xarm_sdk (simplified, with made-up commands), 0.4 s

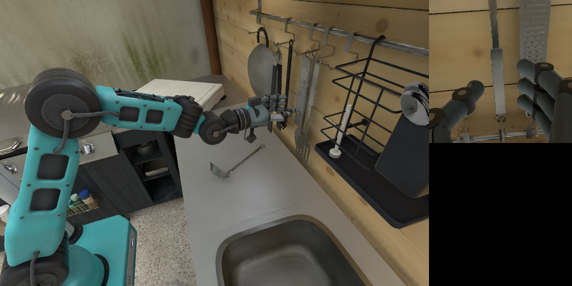R 712 154 302, 99 9 -7, -9 100 0, 30, tips 0 -23 122, 19 22 124, 0 22 123, -19 22 123. Camera 435 -296 613, 10 77 -63, 96 -24 -15
arm.set_servo_cartesian([712.1, 153.6, 301.8, 178.2, 86.2, -176.4])
arm.set_gripper_position(242)
arm.move_thumb(0.0, -23.0, 121.7)
arm.move_index(19.3, 21.6, 123.6)
arm.move_middle(0.0, 21.9, 123.5)
arm.move_ring(-19.3, 21.7, 123.5)

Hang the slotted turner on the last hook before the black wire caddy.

arm.set_servo_cartesian([729.0, 151.2, 308.5, 5.7, 88.8, 10.2])
arm.set_gripper_position(245)
arm.move_thumb(0.0, -23.5, 121.6)
arm.move_index(19.3, 21.7, 123.5)
arm.move_middle(0.0, 22.0, 123.4)
arm.move_ring(-19.3, 21.2, 123.4)
